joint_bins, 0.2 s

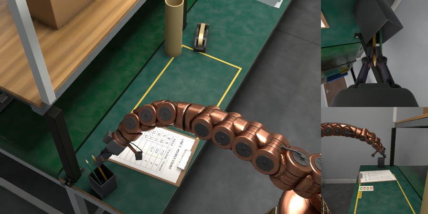R joints -48 23 27 7 26 18 -40, 813 274 126, 43 56 -71, -44 82 37, 6. Torso joints 547. Camera 210 864 1521, 30 -52 -80, -87 -50 -1

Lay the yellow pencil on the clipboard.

128 128 128 128 128 128 128 18 128
